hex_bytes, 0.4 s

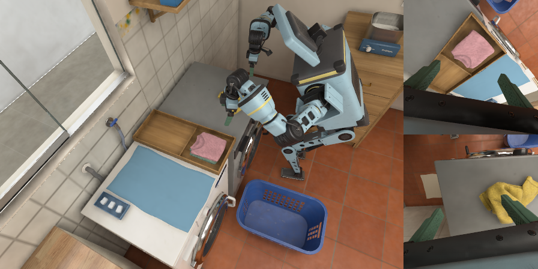R 217 1008 1176, 0 100 0, -29 0 -96, 110. L 27 886 734, -25 97 -2, 6 0 -100, 110. Base. Camera 2023, -8 82 57, 100 10 0

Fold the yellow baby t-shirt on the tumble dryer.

7F98447E980880A7FF0007B48357E67FC7CE7D2000800800800
